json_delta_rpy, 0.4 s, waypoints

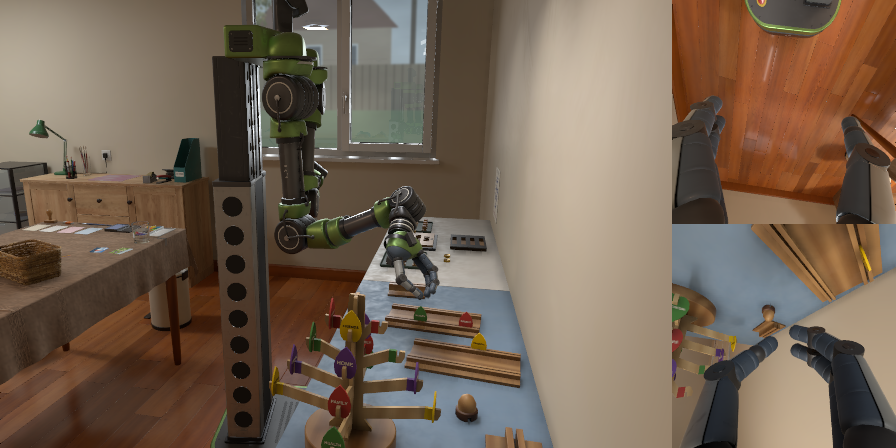R 419 -514 974, 39 -54 -75, 82 57 1, 13, tips 0 -16 146, 12 14 146, -12 14 146. L 17 422 887, 0 0 -100, -100 0 0, 126, tips 0 75 145, 12 -74 147, -12 -74 147. Base. Camera 273 -1616 1404, -5 97 -24, 100 5 0

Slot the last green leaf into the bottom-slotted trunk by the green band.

{"right": {"position": {"x": 12.7, "y": 155.2, "z": -35.7}, "rotation": {"roll": 0.8, "pitch": -1.3, "yaw": 30.4}, "thumb": {"thumb_x": 0.0, "thumb_y": -0.2, "thumb_z": 0.1}, "index": {"index_x": 0.0, "index_y": -0.7, "index_z": 0.0}, "middle": {"middle_x": 0.0, "middle_y": -0.3, "middle_z": 0.0}}, "left": {"position": {"x": -0.3, "y": 0.2, "z": -0.1}, "rotation": {"roll": 0.0, "pitch": -0.1, "yaw": 0.0}}}
